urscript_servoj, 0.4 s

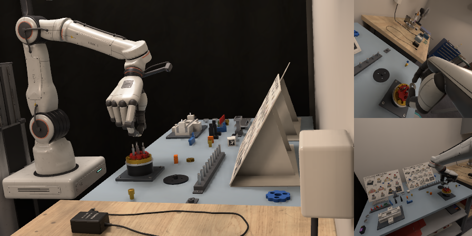R joints 4 -7 119 -66 84 79, 473 -169 131, 2 -4 -100, -2 -100 4, 9, tips 24 45 155, 26 86 157, 9 64 89, -15 61 79, -31 59 72. Torso joints 407. Base. Camera 941 -1378 424, -26 95 -19, 96 25 -9
servoj([0.0645, -0.1257, 2.0800, -1.1583, 1.4614, 1.3837])
rq_move(238)
set_thumb([0.024, 0.045, 0.155])
set_index([0.026, 0.086, 0.157])
set_middle([0.009, 0.064, 0.089])
set_ring([-0.015, 0.061, 0.079])
set_little([-0.031, 0.059, 0.072])
set_torso([0.407])
set_base([0.000, 0.000, 0.0000])

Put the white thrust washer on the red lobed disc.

servoj([0.0613, -0.0996, 2.0932, -1.1490, 1.4648, 1.4150])
rq_move(255)
set_thumb([0.025, 0.054, 0.152])
set_index([0.026, 0.078, 0.153])
set_little([-0.030, 0.059, 0.073])
set_base([0.000, 0.000, 0.0001])
